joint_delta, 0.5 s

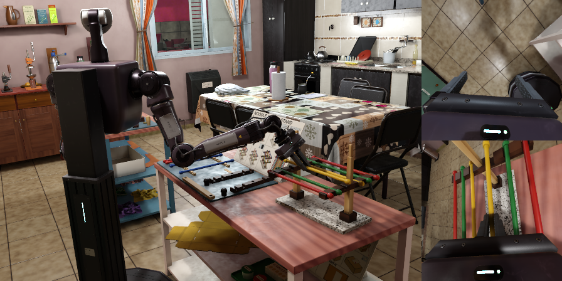R joints -9 21 70 94 -2 -74 69, 178 -795 187, 0 -62 -78, -73 53 -42, 11. L joints -2 -2 39 104 -5 -92 -34, 386 461 66, 13 9 -99, 0 -100 -9, 110. Torso joints 742. Base. Camera -1305 -993 725, 89 35 -27, 35 -93 -5

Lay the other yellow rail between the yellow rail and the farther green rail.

R496493496491505517501489
